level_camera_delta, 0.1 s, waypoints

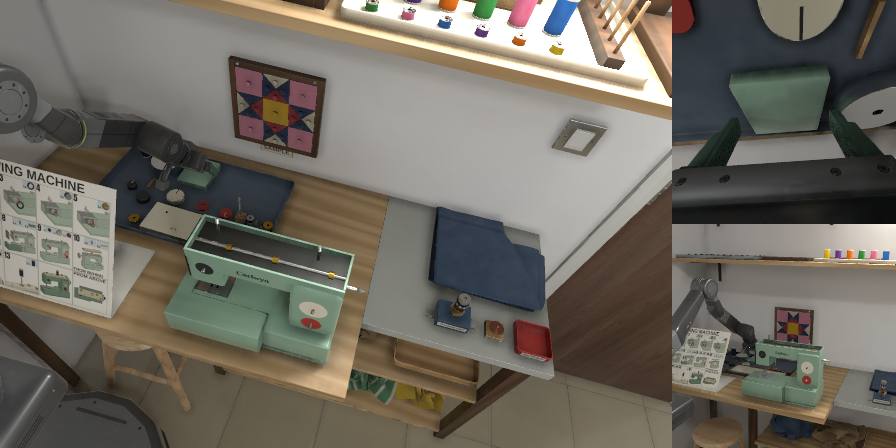R -297 852 875, 14 83 53, -97 0 25, 95. Base. Camera 892, 9 77 63, 99 -12 0

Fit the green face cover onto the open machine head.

R500515500500500500500 B500500500
